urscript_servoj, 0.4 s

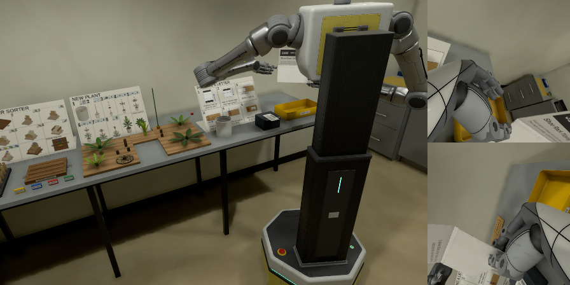R joints -3 36 -39 123 19 -19 124, 497 -72 1046, 20 98 9, 86 -13 -50, 0, tips 16 33 132, 23 45 132, 5 47 132, -11 51 131. L joints 20 58 -41 123 53 -24 102, 574 132 1111, -2 -98 -21, -93 -6 36, 51, tips 13 -17 132, 25 -85 135, 7 -84 135, -11 -92 131. Torso joints 891. Base. Camera -1135 553 1530, 88 -2 -47, -5 -100 -5
servoj([-0.0485, 0.6322, -0.6879, 2.1496, 0.3322, -0.3268, 2.1648]) # right
rq_move(255) # right
set_thumb([0.016, 0.033, 0.132]) # right
set_index([0.023, 0.045, 0.132]) # right
set_middle([0.005, 0.047, 0.132]) # right
set_ring([-0.011, 0.051, 0.131]) # right
servoj([0.3491, 1.0129, -0.7140, 2.1473, 0.9337, -0.4178, 1.7860]) # left
rq_move(129) # left
set_thumb([0.013, -0.017, 0.132]) # left
set_index([0.025, -0.085, 0.135]) # left
set_middle([0.007, -0.084, 0.135]) # left
set_ring([-0.011, -0.092, 0.131]) # left
set_torso([0.891])
set_base([0.000, 0.000, 0.0000])

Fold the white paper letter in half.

servoj([0.1241, 0.8266, -0.8201, 2.0619, 0.4770, -0.1340, 2.1170]) # right
rq_move(254) # right
set_thumb([0.008, 0.053, 0.125]) # right
set_index([0.021, 0.040, 0.130]) # right
set_middle([0.005, 0.039, 0.127]) # right
set_ring([-0.011, 0.052, 0.131]) # right
servoj([0.3753, 1.0410, -0.7075, 2.1301, 0.9880, -0.3855, 1.7909]) # left
rq_move(53) # left
set_thumb([0.011, -0.002, 0.134]) # left
set_index([0.025, -0.104, 0.135]) # left
set_middle([0.007, -0.104, 0.135]) # left
set_ring([-0.011, -0.111, 0.132]) # left
set_base([0.000, 0.000, -0.0003])
